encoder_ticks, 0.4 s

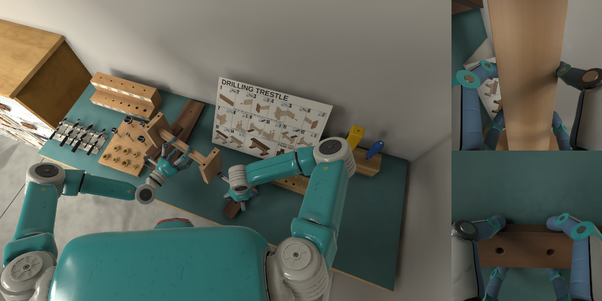R joints 67 45 -99 117 -119 66 -4, 314 -171 16, 0 0 -100, 12 -99 0, 69, tips 0 -42 123, 40 0 123, 0 40 123, -38 0 123. L joints 63 38 -105 109 -51 -63 -12, 470 31 161, 79 -61 -2, 44 54 71, 78, tips 0 48 123, 44 0 123, 0 -43 122, -49 0 122. Torso joints 570. Base. Camera 28 -166 1025, 44 4 -90, -4 -100 -7
2806,2558,926,3384,699,2801,2008,69,0,-42,123,40,0,123,0,40,123,-38,0,123,2763,2482,854,3293,1473,1334,1909,78,0,48,123,44,0,123,0,-43,122,-49,0,122,570,0,0,2048

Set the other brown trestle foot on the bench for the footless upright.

2802,2555,926,3380,696,2799,2007,54,0,-14,114,0,3,106,1,0,106,1,3,105,2765,2483,854,3295,1473,1333,1906,63,0,4,107,-16,-4,87,7,14,83,5,-3,95,570,0,0,2048
